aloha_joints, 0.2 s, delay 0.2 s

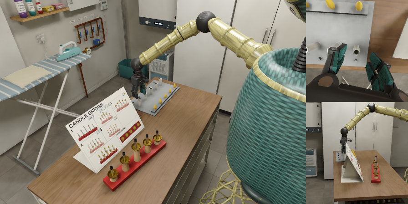R joints 106 33 43 82 -68 -56 49, 857 -274 114, 0 -1 -100, 23 97 -1, 62. Torso joints 805. Base. Camera 142 716 947, 42 -69 -60, -86 -51 -1
[1.852, 0.576, 0.752, 1.428, -1.188, -0.981, 0.863, 0.55, 0.805, 0.000, 0.000, 0.000]

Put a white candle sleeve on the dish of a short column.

[1.819, 0.564, 0.737, 1.411, -1.190, -0.944, 0.860, 0.30, 0.805, 0.000, 0.000, 0.000]
